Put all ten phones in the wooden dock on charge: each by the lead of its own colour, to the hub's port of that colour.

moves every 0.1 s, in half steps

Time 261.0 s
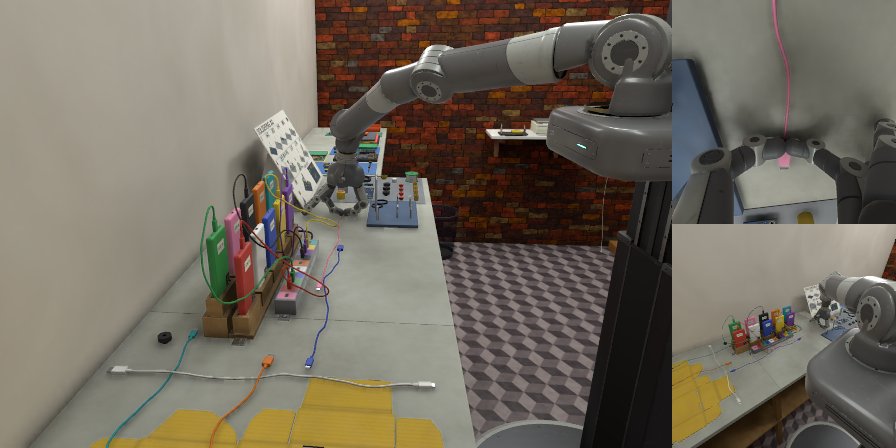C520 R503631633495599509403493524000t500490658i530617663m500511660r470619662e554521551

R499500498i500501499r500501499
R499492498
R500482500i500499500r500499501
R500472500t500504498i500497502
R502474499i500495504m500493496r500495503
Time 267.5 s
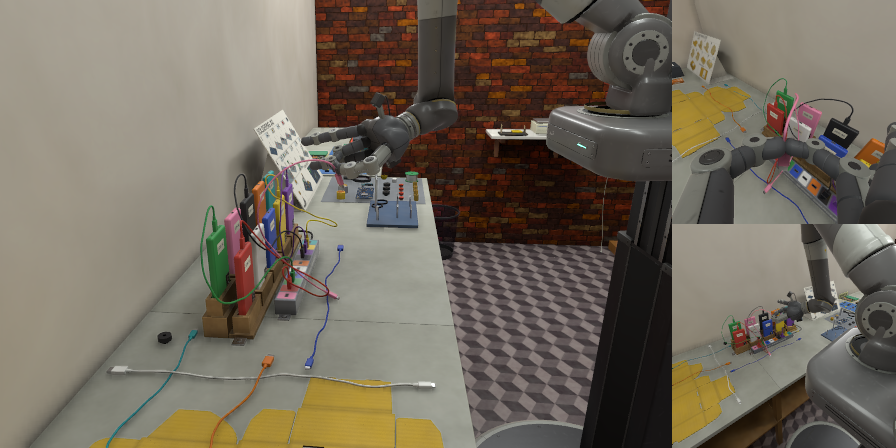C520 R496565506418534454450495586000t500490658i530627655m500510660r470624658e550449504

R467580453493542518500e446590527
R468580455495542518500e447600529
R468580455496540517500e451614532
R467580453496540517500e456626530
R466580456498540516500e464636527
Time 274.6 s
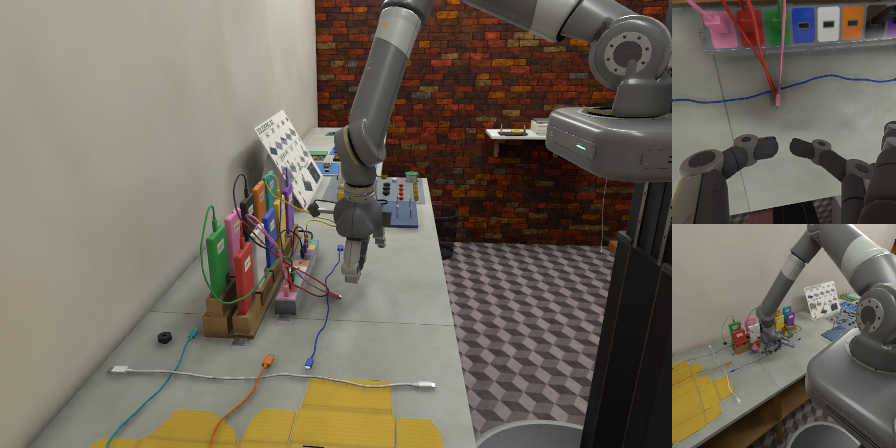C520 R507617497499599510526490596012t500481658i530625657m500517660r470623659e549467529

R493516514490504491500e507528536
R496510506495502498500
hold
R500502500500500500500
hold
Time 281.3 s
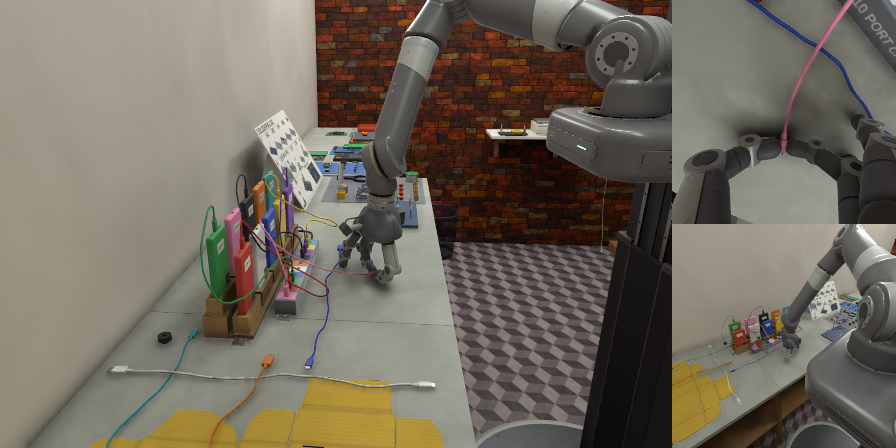C520 R519630521495600507452492587004t500485657i530596676m500512660r470595675e562479554

R508510508t500496500m500503500
R508508508496506495500t500495500m500504499
R508508508t500493501i500511495m500507500r500507497
R508510508t500496500i500524486r500517491
R508508509496506495500t500498501i500522486r500528482
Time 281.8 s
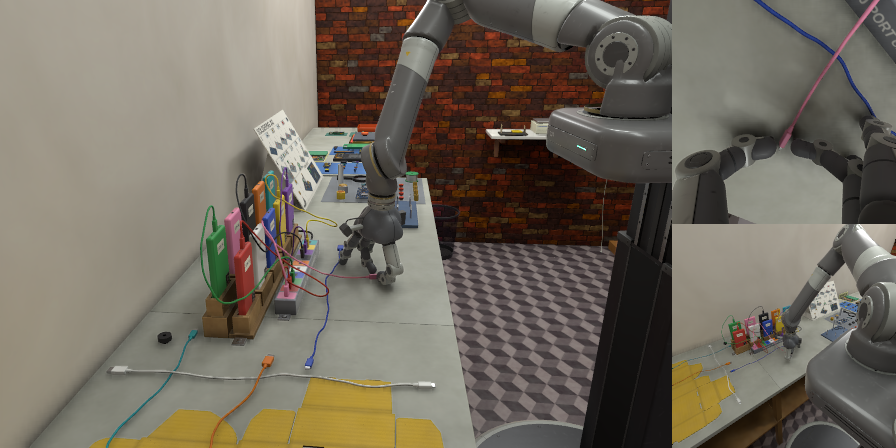C520 R520630522496600507453492588017t500478657i530610669m500519660r470605671e562479554

R504500505i500520485r500522486
R502484499r500519485
R501472497497502499500r500507494
R501480497r500501499
R500494500r500500499
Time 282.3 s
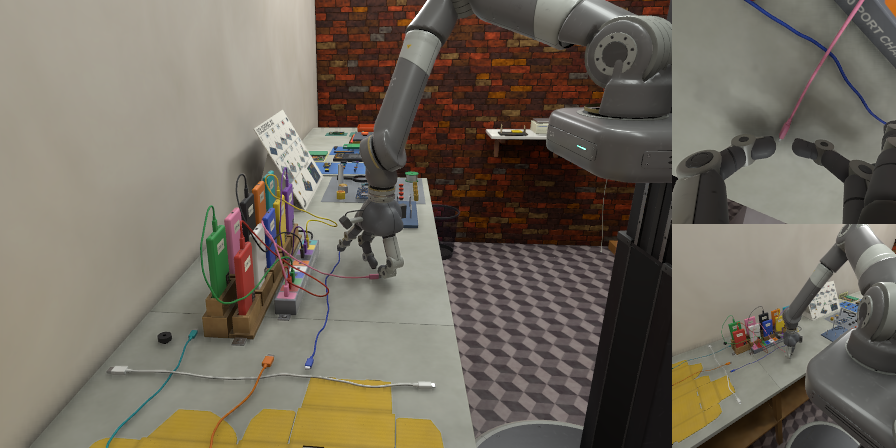C520 R520627522498600505455495589018t500478658i530624657m500520660r470623659e564476555

hold
hold
R494484496500498500500t500503500m500497500r500503497
R489466494503498501500t500502499i500499501m500497499r500503497
R488460492503498501500t500503500i500500499m500497500r500504496e508472492
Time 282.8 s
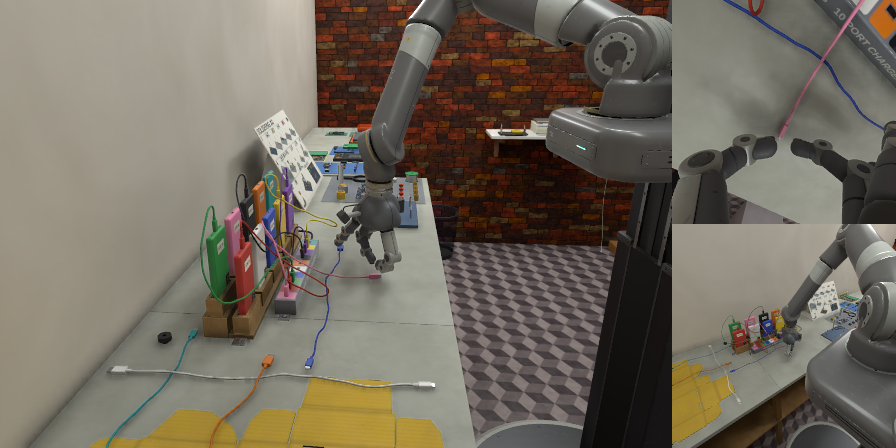C520 R518622522497600506454493588015t500480658i530624657m500518660r470620661e565473554

R488464492503496501500t500502499i500499501m500497499r500504497
R494480496t500501500i500501499m500499500r500505496
R497494499t500501499i500500501m500497499r500504497
Rt500500501i500501500m500501500r500502498
hold
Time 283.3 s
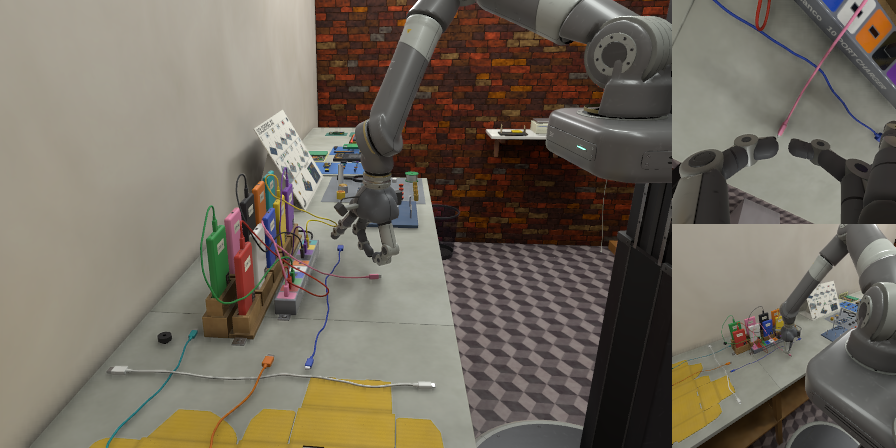C520 R517618521497600507452493588011t500481658i530624658m500516659r470624658e566470553

R500502500498502501500
R500506500498512501500
R500514500500522500500
R502520499500528500500t500500499
R502522499500532500500
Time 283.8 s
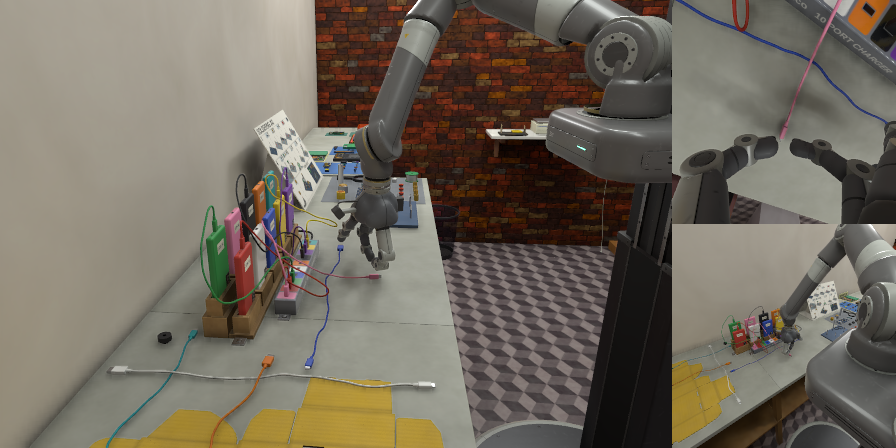C520 R517622521498600506469493595013t500481658i530625657m500517660r470625657e564471552

R500520500500534500500
R503522501500530500500e488516497
R502522499500520500500
R502520499500510500500
R499516498
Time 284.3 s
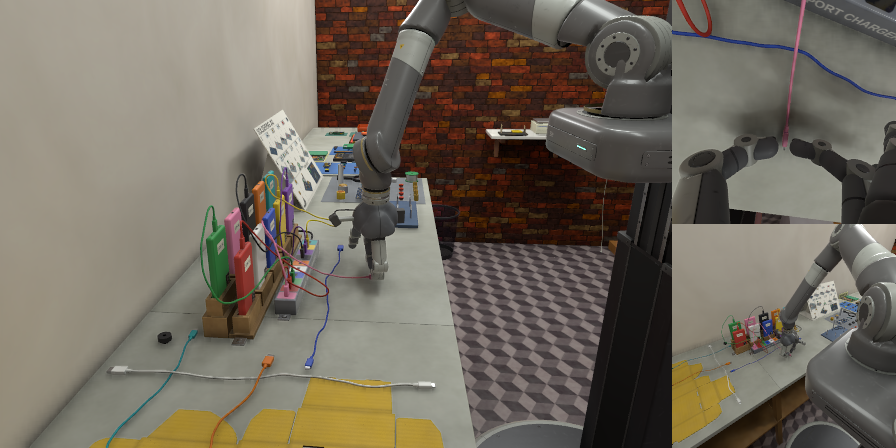C520 R518627521499600507488493599013t500481658i530625657m500517660r470625657e560475550

R499512494
R501506491
R502502490
R502502490
R501502491
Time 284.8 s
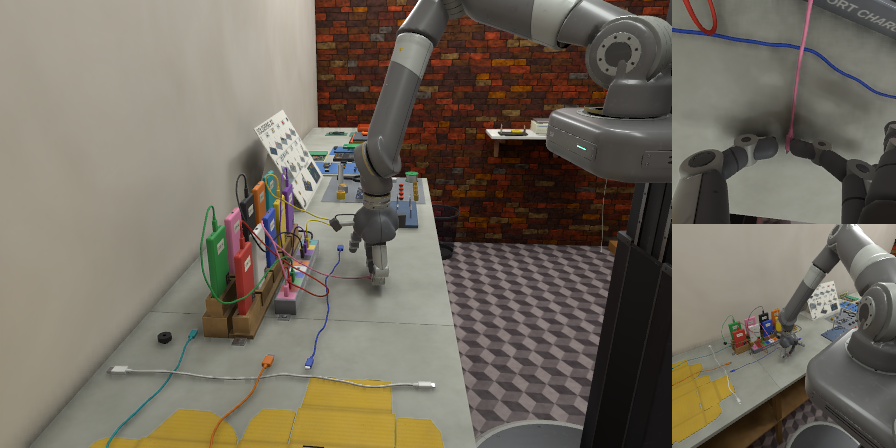C520 R518629518499600507488493599013t500481658i530625657m500517660r470625657e558477549

R501504491
R501504493
hold
hold
hold
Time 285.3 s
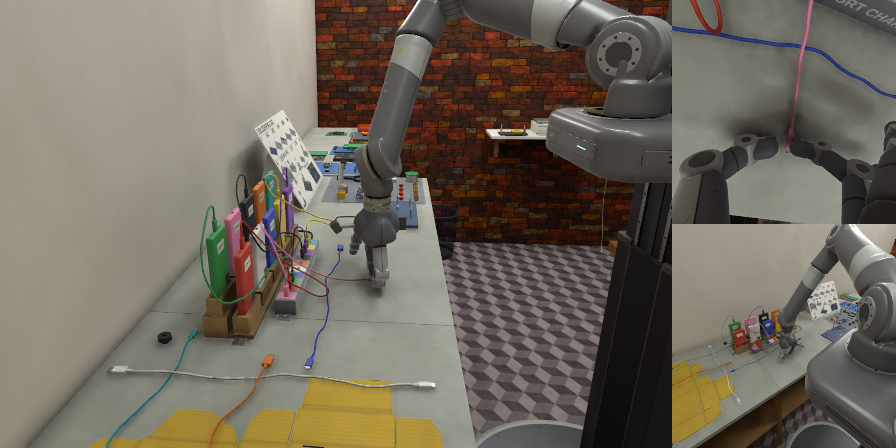C520 R518630517499600507488493599013t500481658i530625657m500517660r470625657e558477548

hold
R496496500
R492492501
R486492504
R482494508
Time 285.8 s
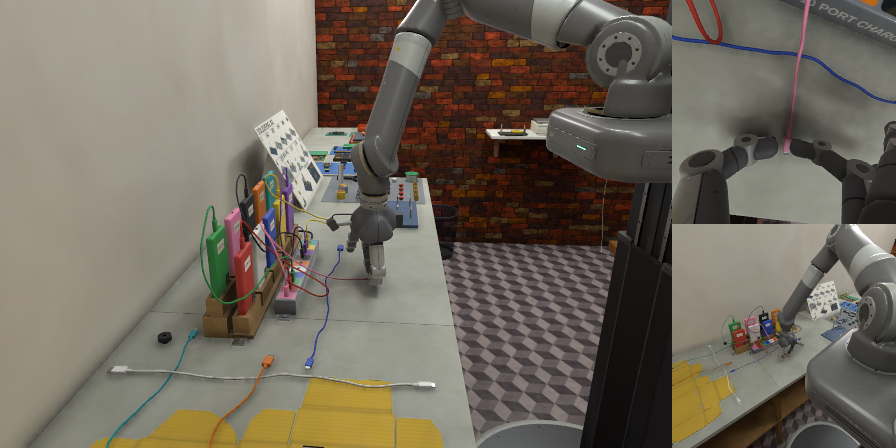C520 R516628518499600507488493599013t500481658i530625657m500517660r470625657e558476548

R481498506
R483498505
R491498504
hold
hold
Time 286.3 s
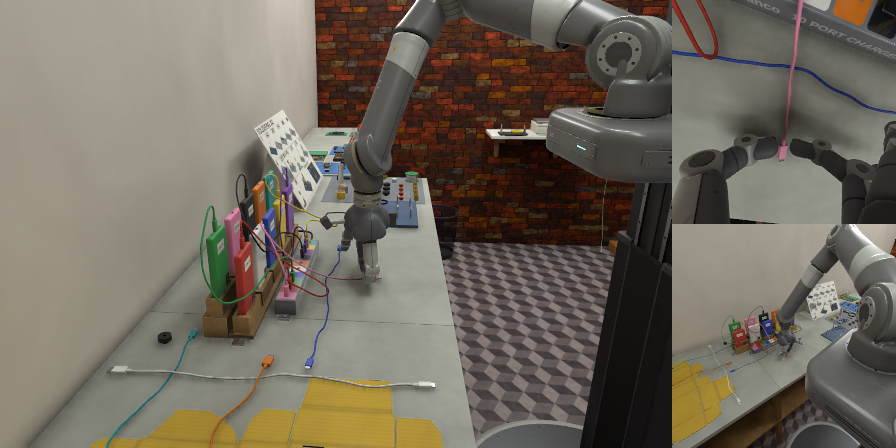C520 R513628519499600506488493599013t500481658i530625657m500517660r470625657e558477549

hold
hold
R500500500
R500502500
R500506500
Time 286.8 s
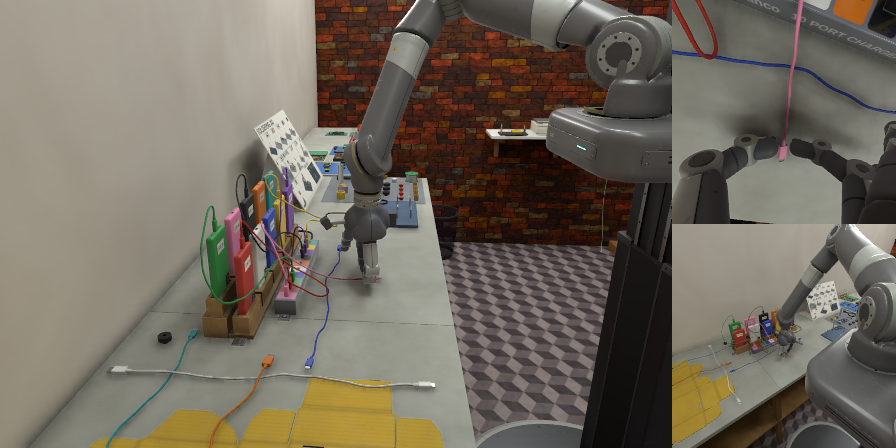C520 R513628519499600507488493599013t500481658i530625657m500517660r470625657e557477549

R501510502502502499500
R501512502
R500512500
R500510500
R500508500
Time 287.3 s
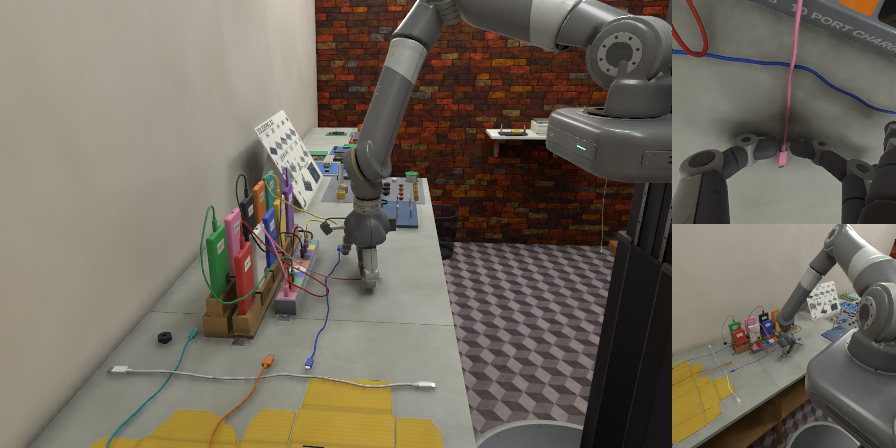C520 R513631519500600507489493599012t500481657i530625657m500517660r470625657e556479548

hold
Rt500500501
Rt500499502
hold
Rt500504501m500496500
hold
Rm500496501
Rt500503501m500496501
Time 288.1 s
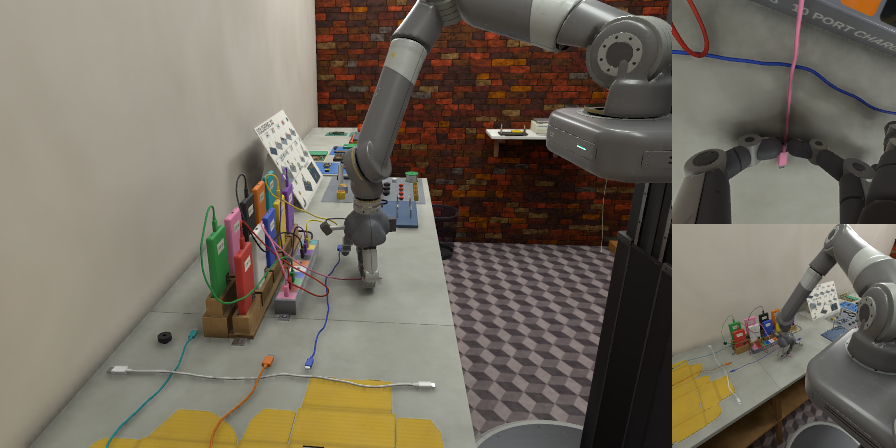C520 R513631519499600507489493599005t500485657i530625657m500513660r470625657e556480548

Rt500503501m500495500
Rm500495500
Rt500503501m500495500
Rt500499500m500498499
Rt500502499i500497503m500494497r500497503
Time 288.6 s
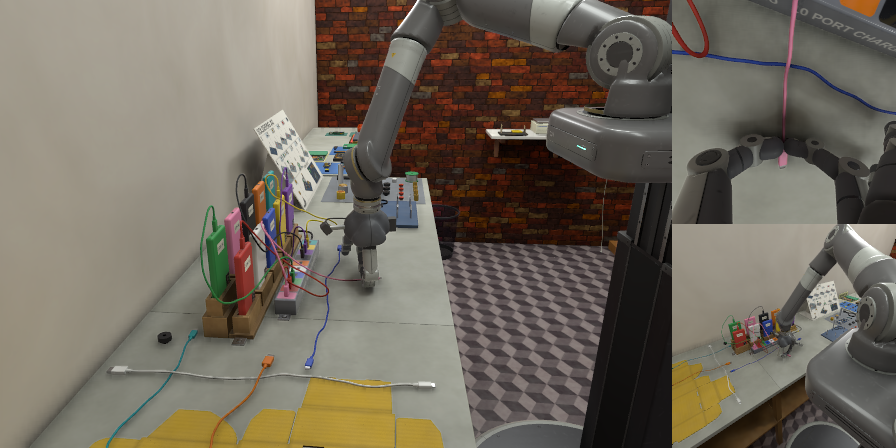C520 R513631519499600507489493599000t500487657i530625657m500509661r470625657e556480548

R501504502i500495505r500495504
Ri500494505
Ri500496503
Ri500499501r500497502
Ri500498502r500497502
hold
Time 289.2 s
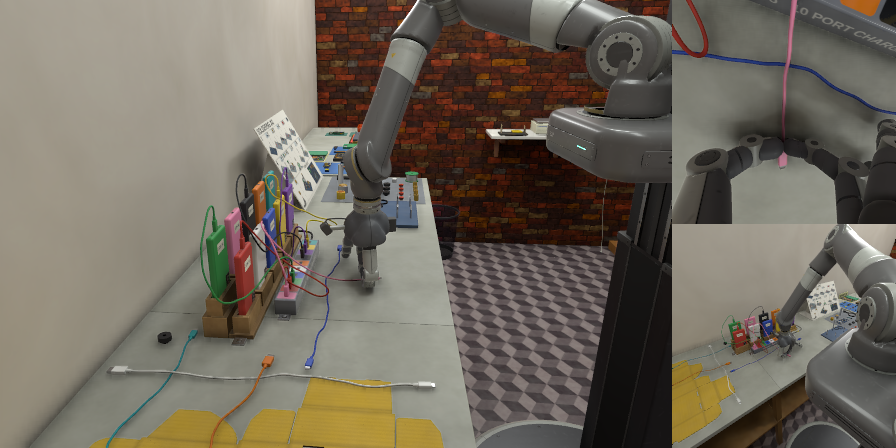C520 R513631519499600507489493599000t500487657i530620661m500509660r470618662e556480548

Ri500499500
R501500502
R501494502e503498503
R501486502i500504497e509490505
R500476500r500499501e510482502
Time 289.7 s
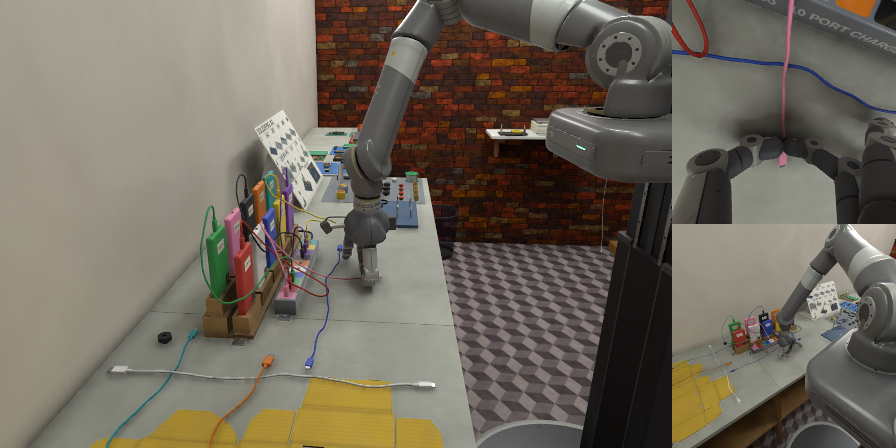C520 R513630520500600507489493599000t500487657i530614666m500508660r470617663e557479549

R499474498i500504497r500497502e509480501
R500476500r500496503e508482499
R500484500i500499500r500496503e506486499
R500492500i500499501e503494501
R500498500
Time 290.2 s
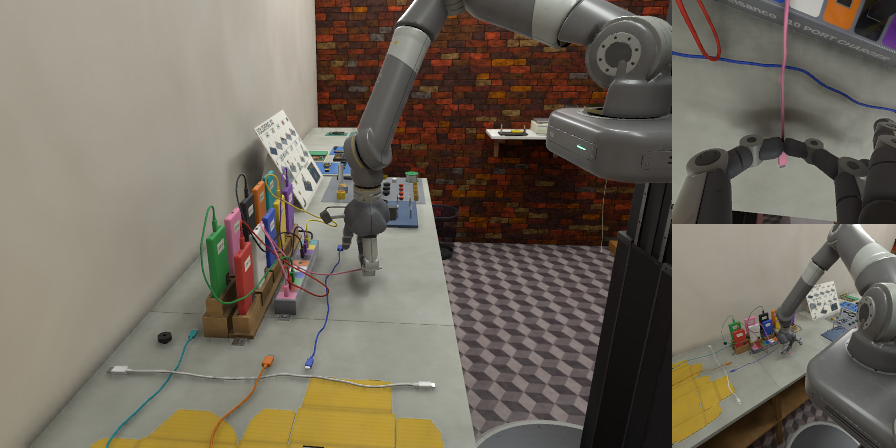C520 R513624519499600507489493599000t500487657i530617663m500508660r470612666e559475548

Ri500497502r500499501
Ri500499501
Rt500515494i500505496r500510492
Rt500515493i500505496r500512491
Ri500505496r500512490
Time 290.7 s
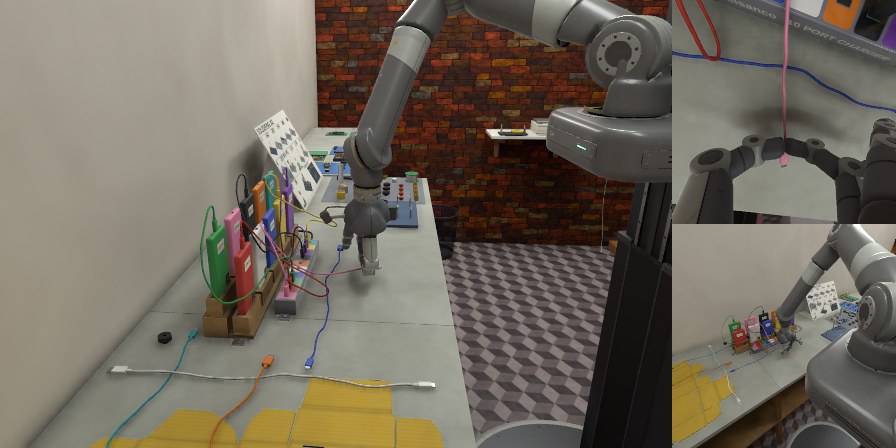C520 R513624519500600507489493599000t500491657i530618663m500511661r470619662e559475548

Rt500510494i500505496m500491495r500508494
Ri500505496
Ri500505496m500489495r500504496
Ri500504496r500502498
hold
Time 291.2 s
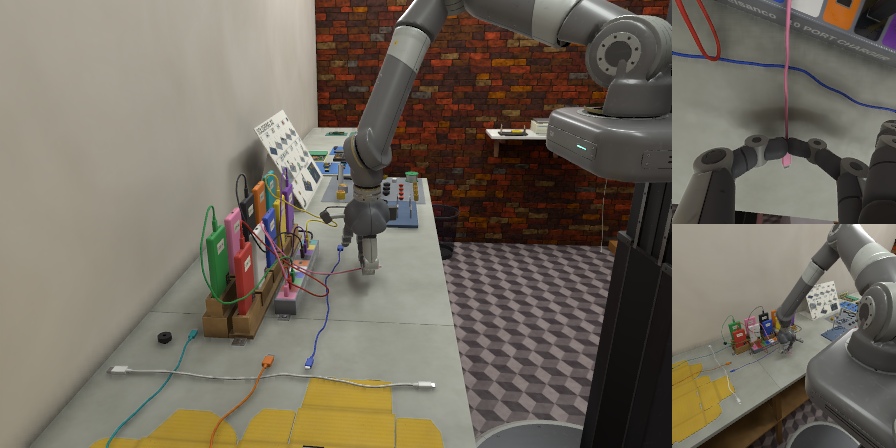C520 R513625519500600507489493599000t500492657i530622659m500512661r470626655e559475548

hold
hold
R499492498501502502500
R498480494500502504500
R496462486497500512500
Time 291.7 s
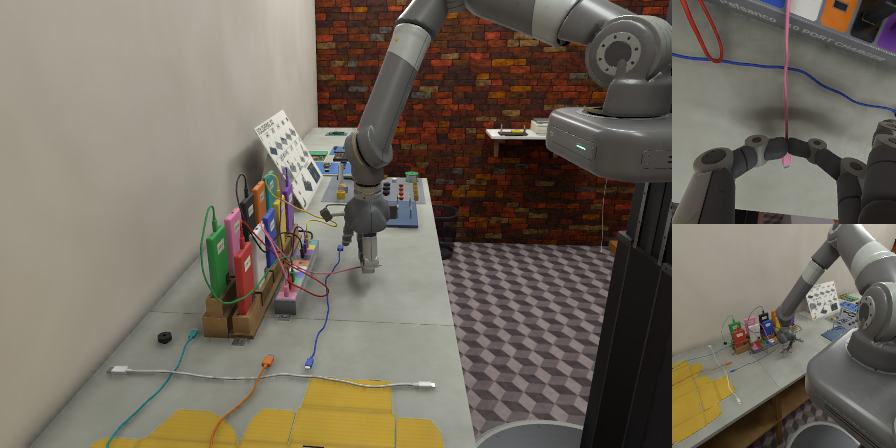C520 R513623519498600507490492599000t500492657i530621661m500512661r470627655e559473548

R491448480496502521500
R485438471496504530500
R483434466493506534500e543448503
R480434463492508536500e562488547
R470430465493510544500e568520571
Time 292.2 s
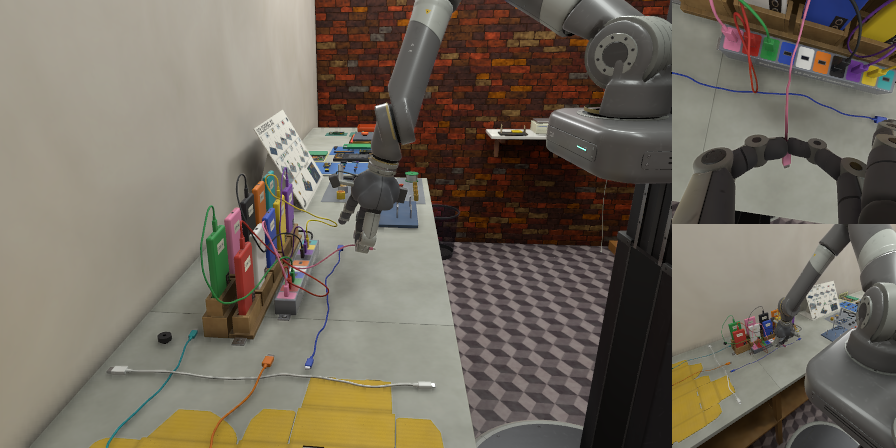C520 R508606511471596503496495600000t500492657i530621661m500512661r470627655e570460550

R454424465495512550500e560538572
R439422465497514554500e536550558
R428426470497518558500e512560543
R420430476499520557500e490576533
R413434481502522556500
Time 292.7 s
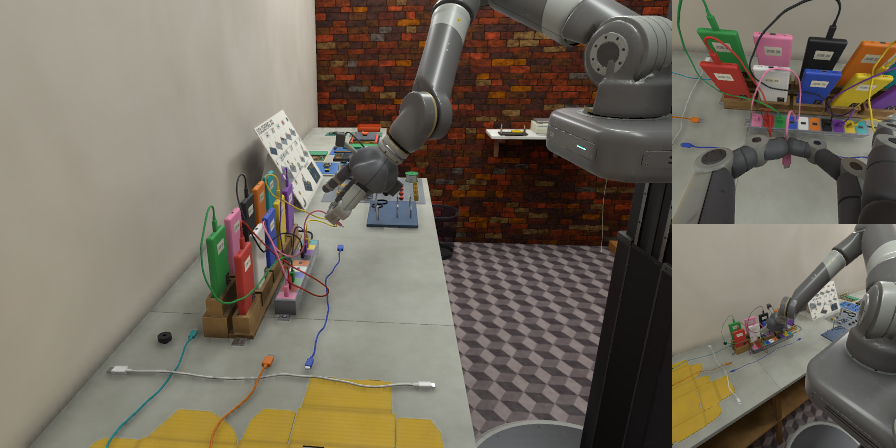C520 R491585502430571508512500599000t500492657i530621661m500512661r470627655e576473562

R407440486504524555500
R403444487508524553500e435600485
R401446493510526552500e428604470
R400450495511526550500e431606460
R402456494514526546500e429602446
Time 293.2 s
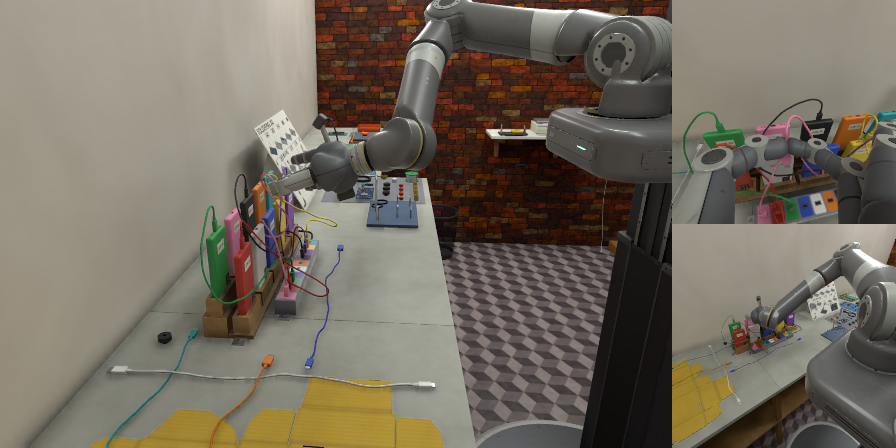C520 R464568499409530530532505594000t500492657i530621661m500512662r470627655e560497557

R410468498516526543500e433594440
R426488499512520534500
R444510500510514524500
R466524502506508513500
R481536502504504505500
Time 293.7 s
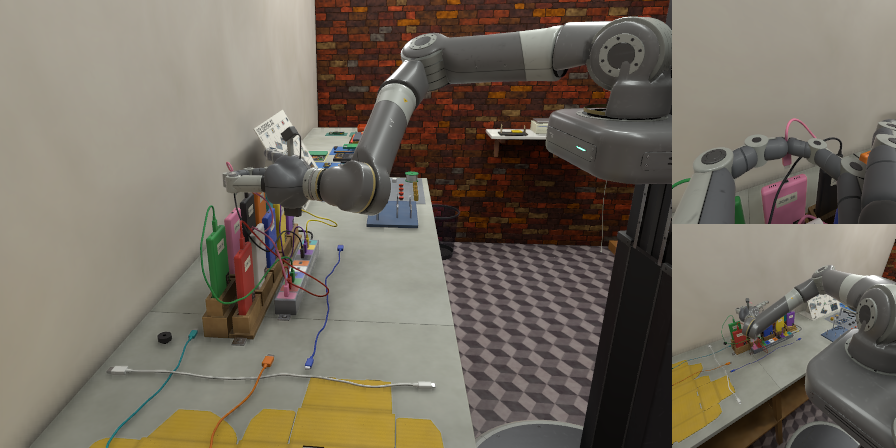C520 R445564499411502545545507589000t500492657i530621661m500512662r470627655e547515544

R491530504
R497518503
R501508502
R500504500
hold
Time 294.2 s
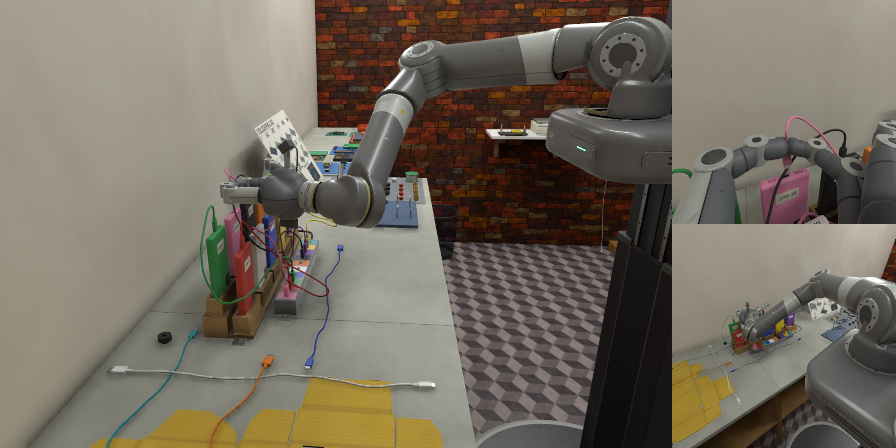C520 R444569499411501546546506589000t500492657i530621661m500512661r470627655e546518542

hold
hold
hold
R501500502
hold
R501498502
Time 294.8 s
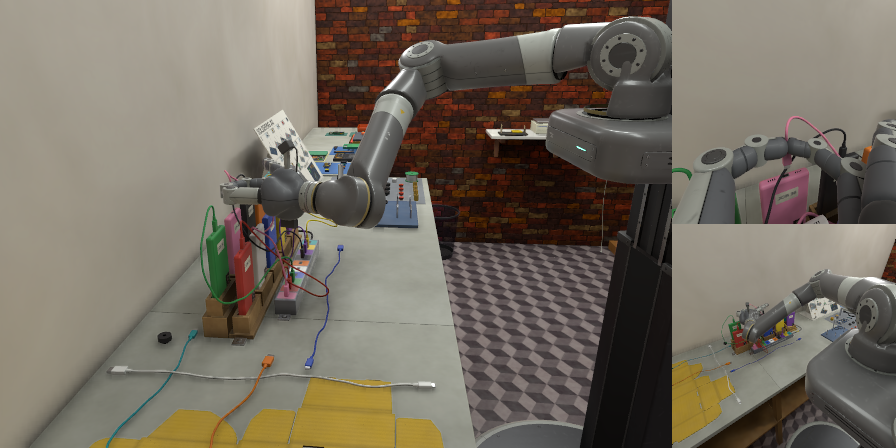C520 R444569500411501546546506589000t500492657i530621661m500512661r470627655e547518542

hold
hold
hold
hold
hold
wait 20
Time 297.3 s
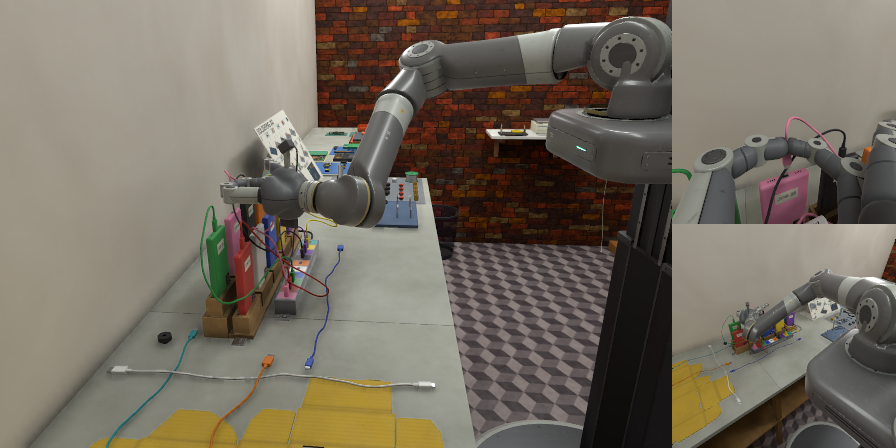C520 R444569500411501546546506589000t500492657i530621661m500512661r470627655e547518542

hold
hold
hold
hold
hold
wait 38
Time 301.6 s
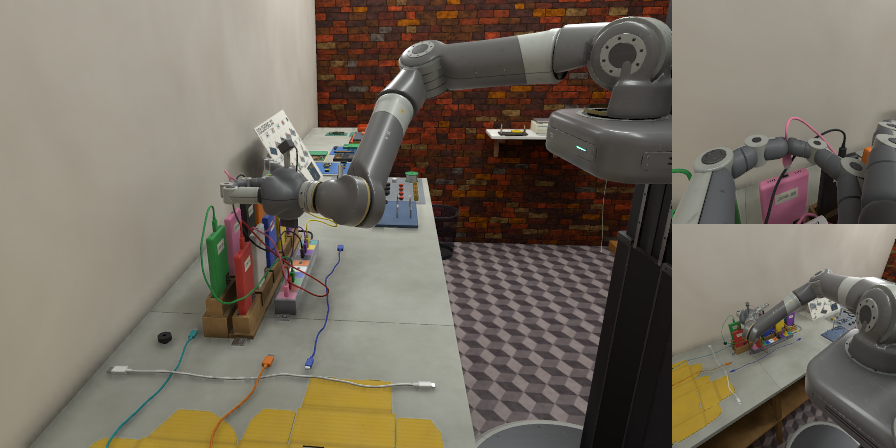C520 R444569500411501546546506589000t500492657i530621661m500512661r470627655e547518542

hold
hold
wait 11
R499500492499498503500
R498498486498496505500
R497498482498494505500
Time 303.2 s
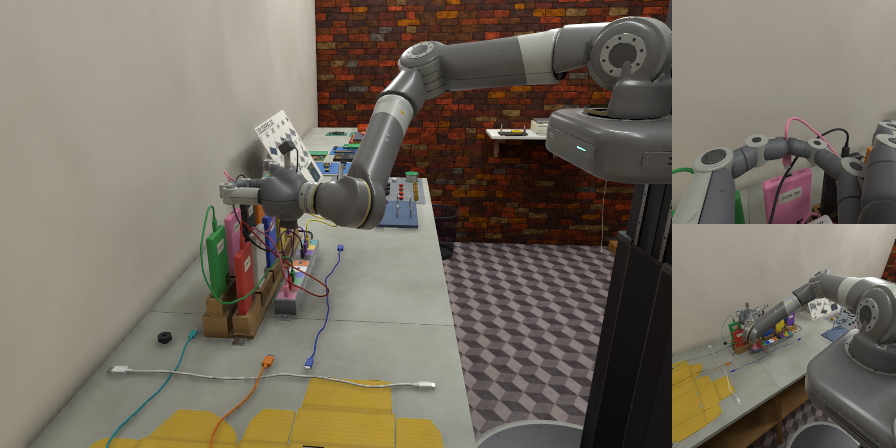C520 R444569498411500545545508589000t500492658i530621661m500512661r470627655e546518542

R495500483500494504500
R490506491500496504500
R487512499
R492516508
R500516511
